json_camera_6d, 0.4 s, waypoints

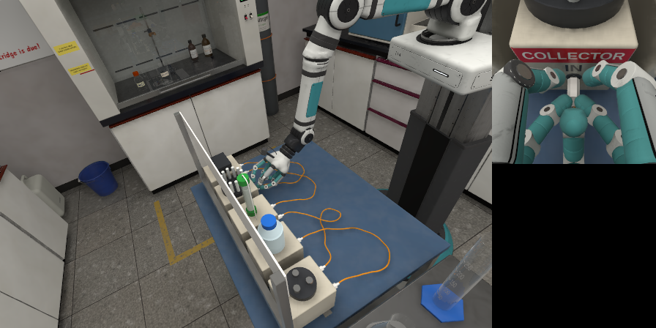R 58 79 984, -61 77 19, 27 -3 96, 24, tips 0 -28 146, 27 -9 147, 2 11 147, 12 -17 93, -12 0 148. Base. Camera 775, -18 -73 -66
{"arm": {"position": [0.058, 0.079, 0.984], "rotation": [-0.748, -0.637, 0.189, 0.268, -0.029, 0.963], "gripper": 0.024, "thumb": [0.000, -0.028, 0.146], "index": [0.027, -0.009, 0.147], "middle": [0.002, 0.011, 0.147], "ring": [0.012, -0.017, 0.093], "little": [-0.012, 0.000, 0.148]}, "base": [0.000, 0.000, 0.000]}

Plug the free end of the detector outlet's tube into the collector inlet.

{"arm": {"position": [0.047, 0.081, 0.980], "rotation": [-0.745, -0.641, 0.183, 0.263, -0.030, 0.964], "gripper": 0.021, "thumb": [0.000, -0.028, 0.146], "index": [0.027, -0.009, 0.146], "middle": [0.001, 0.007, 0.145], "ring": [0.012, -0.017, 0.093], "little": [-0.007, 0.000, 0.146]}, "base": [0.000, 0.000, 0.000]}
